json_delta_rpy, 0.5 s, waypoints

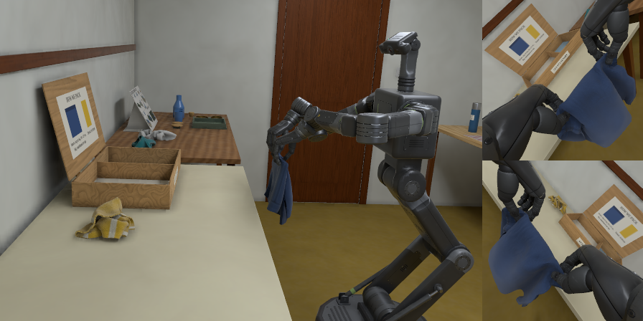R 488 -88 998, 9 3 -100, 91 40 9, 0, tips 29 44 122, 21 59 127, 8 49 125, -12 47 121, -28 49 110. L 489 86 997, 8 -4 -100, -91 41 -9, 0, tips 21 -48 120, 19 -64 127, 5 -57 126, -13 -51 122, -27 -53 109. Base. Camera 800 1899 1447, -8 -97 -24, -100 7 5

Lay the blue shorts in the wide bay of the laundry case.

{"right": {"position": {"x": -0.3, "y": -0.1, "z": -109.3}, "rotation": {"roll": -0.2, "pitch": 1.2, "yaw": -0.2}, "thumb": {"thumb_x": -7.2, "thumb_y": 34.3, "thumb_z": -20.8}, "index": {"index_x": -2.6, "index_y": -30.3, "index_z": -14.7}, "middle": {"middle_x": -2.4, "middle_y": -9.6, "middle_z": -5.7}, "ring": {"ring_x": 0.0, "ring_y": 0.1, "ring_z": 0.1}, "little": {"little_x": 0.1, "little_y": 0.0, "little_z": 0.0}}, "left": {"position": {"x": -0.1, "y": 0.4, "z": -110.0}, "rotation": {"roll": 0.7, "pitch": 1.0, "yaw": 0.0}, "thumb": {"thumb_x": -0.1, "thumb_y": -28.8, "thumb_z": -18.1}, "index": {"index_x": 0.7, "index_y": 29.1, "index_z": -12.1}, "middle": {"middle_x": 0.0, "middle_y": 13.8, "middle_z": -7.1}, "ring": {"ring_x": 0.0, "ring_y": -0.3, "ring_z": 0.0}, "little": {"little_x": -0.1, "little_y": 0.1, "little_z": 0.0}}, "base": {"forward": 0.2, "left": 0.1, "turn_left": 0.0}}
